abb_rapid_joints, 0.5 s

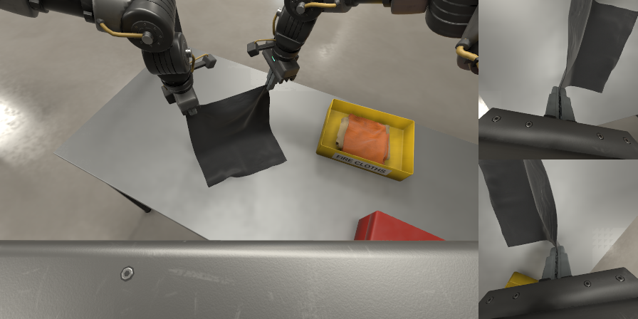R joints 102 11 -116 75 -58 14 44, 638 -93 201, 13 15 -98, 90 39 18, 2. L joints 107 18 -116 107 -64 -3 110, 539 135 201, 21 -2 -98, -90 -39 -18, 2. Torso joints 794. Base. Head 0 61. Camera 116 0 672, 48 0 -87, 0 -100 0
T_ROB_R: MoveAbsJ [102.2,10.8,-116.4,75.3,-57.9,14.1,44.1], vmax, fine, tool0;
T_ROB_R: g_MoveTo 1.9;
T_ROB_L: MoveAbsJ [106.6,17.9,-116.4,106.9,-63.5,-2.9,110.1], vmax, fine, tool0;
T_ROB_L: g_MoveTo 2.0;
Set_torso [794.2];
Set_base [0.0,0.0,0.0];
Set_head [0.1,61.0];

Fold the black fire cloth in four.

T_ROB_R: MoveAbsJ [100.1,9.3,-117.3,72.1,-57.1,13.9,42.7], vmax, fine, tool0;
T_ROB_R: g_MoveTo 0.0;
T_ROB_L: MoveAbsJ [104.2,18.1,-117.1,104.4,-62.2,-3.8,107.6], vmax, fine, tool0;
T_ROB_L: g_MoveTo 0.0;
